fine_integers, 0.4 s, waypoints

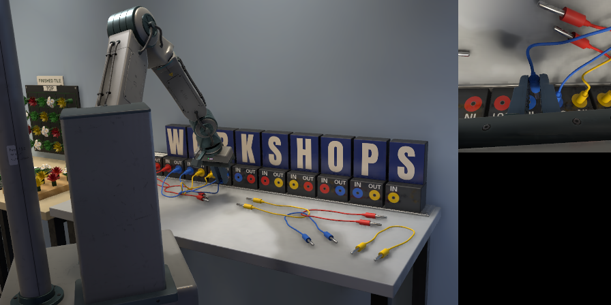R 501 -346 938, 36 -30 -88, 66 75 2, 13. Base. Camera -927 18 1371, 94 -26 -23, -28 -96 -5
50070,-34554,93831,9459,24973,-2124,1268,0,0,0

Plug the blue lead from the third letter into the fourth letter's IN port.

50967,-36559,93011,11181,24347,-2591,5,6,0,-4
